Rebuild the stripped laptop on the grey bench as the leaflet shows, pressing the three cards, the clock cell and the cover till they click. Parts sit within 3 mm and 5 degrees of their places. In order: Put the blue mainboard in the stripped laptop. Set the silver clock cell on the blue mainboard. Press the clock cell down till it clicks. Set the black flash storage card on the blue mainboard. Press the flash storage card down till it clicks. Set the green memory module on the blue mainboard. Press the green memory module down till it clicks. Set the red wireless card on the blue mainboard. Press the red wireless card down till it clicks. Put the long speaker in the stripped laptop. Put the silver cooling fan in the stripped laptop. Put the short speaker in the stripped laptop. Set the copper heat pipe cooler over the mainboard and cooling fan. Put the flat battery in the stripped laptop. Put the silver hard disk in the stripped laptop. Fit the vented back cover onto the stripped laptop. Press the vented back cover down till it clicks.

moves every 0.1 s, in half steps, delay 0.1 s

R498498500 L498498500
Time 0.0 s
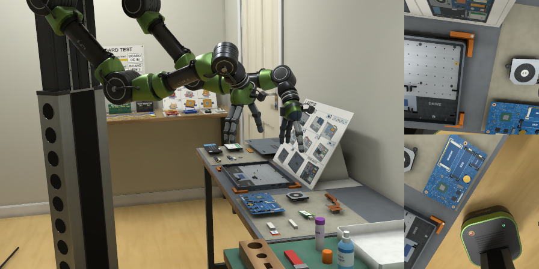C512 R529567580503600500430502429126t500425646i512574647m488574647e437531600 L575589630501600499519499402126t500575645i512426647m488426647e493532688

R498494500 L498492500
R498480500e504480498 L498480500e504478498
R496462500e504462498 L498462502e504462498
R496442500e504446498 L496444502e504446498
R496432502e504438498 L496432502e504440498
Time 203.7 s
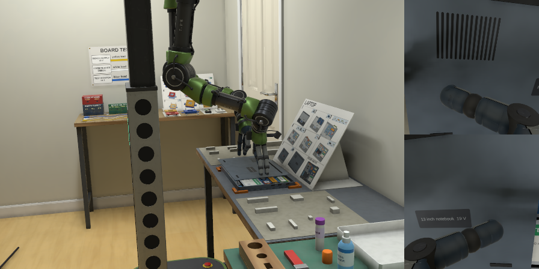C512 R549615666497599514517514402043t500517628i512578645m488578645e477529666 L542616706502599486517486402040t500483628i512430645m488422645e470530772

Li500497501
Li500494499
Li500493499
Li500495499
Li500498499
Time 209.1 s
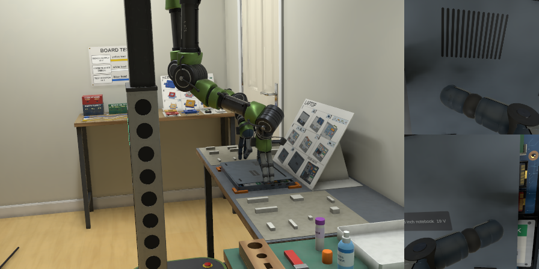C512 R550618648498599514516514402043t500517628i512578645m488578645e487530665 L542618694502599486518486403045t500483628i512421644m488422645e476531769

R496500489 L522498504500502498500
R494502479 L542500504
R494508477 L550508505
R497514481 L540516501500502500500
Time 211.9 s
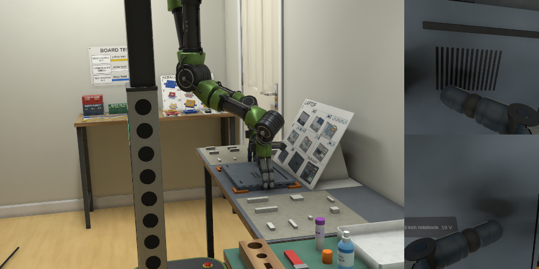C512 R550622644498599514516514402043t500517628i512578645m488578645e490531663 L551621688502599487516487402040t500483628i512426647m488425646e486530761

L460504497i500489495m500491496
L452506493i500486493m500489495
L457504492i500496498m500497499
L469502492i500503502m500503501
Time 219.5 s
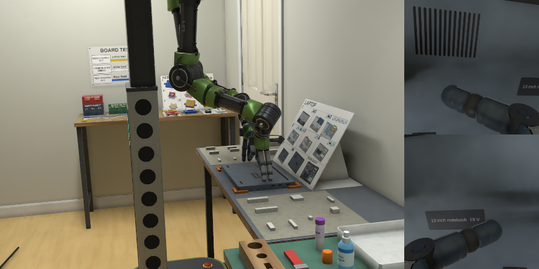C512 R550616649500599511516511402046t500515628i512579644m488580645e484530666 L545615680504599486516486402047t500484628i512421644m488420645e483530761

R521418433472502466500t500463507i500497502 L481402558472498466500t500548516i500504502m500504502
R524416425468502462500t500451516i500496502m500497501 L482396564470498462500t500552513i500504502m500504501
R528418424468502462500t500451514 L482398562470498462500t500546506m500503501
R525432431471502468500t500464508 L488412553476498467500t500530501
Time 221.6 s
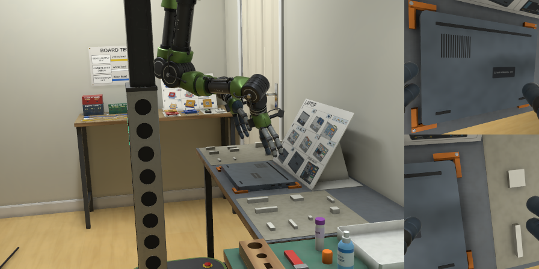C512 R557594629530594485513480403101t500441646i512559647m488560647e476528675 L541589695534586463508458410100t500559645i512442647m488442647e457527785

hold
hold
hold
hold
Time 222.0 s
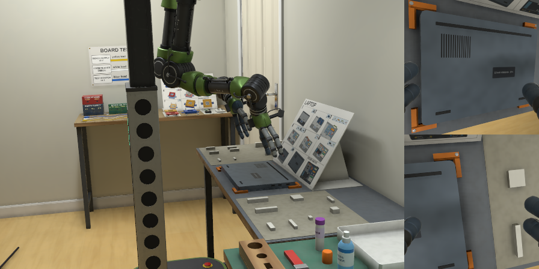C512 R557594629530594485513480403099t500441646i512558647m488558647e476528675 L541589695534586463508458410100t500559645i512442647m488442647e457527785

hold
hold
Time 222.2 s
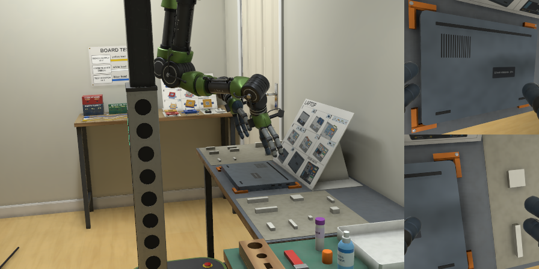C512 R557595629530594485513480403099t500441646i512558647m488558647e476528675 L541589695534586463508458410100t500559645i512442647m488442647e457527785

hold
hold
hold
hold
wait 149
done
